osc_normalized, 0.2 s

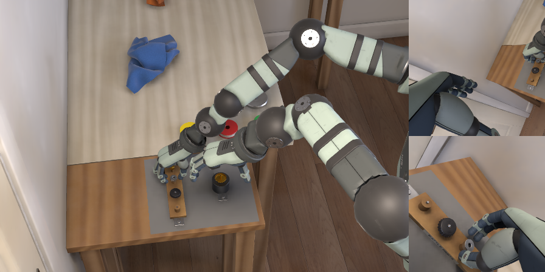R 643 -45 32, 1 0 -100, 93 37 1, 24, tips 12 21 104, 20 58 105, 5 58 105, -9 34 55. L 479 129 318, 0 0 -100, -100 0 0, 81, tips 13 10 103, 18 -89 104, 3 -89 105, -11 -90 102. Base. Camera 309 871 1327, 17 -63 -76, -97 -24 -2

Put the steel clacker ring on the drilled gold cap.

[-0.004, 0.002, -0.007, 0.000, 0.000, 0.000, 0.40, 0.000, 0.000, 0.000, 0.000, 0.000, 0.000, 0.000, 0.000, 0.000, 0.000, 0.000, 0.000, 0.000, 0.000, 0.000, 0.000, 0.000, 0.000, -1.00, 0.000, 0.000, 0.000, 0.000, 0.000, 0.000, 0.000, 0.000, 0.000, 0.000, 0.000, 0.000, 0.000, 0.000, 0.000]
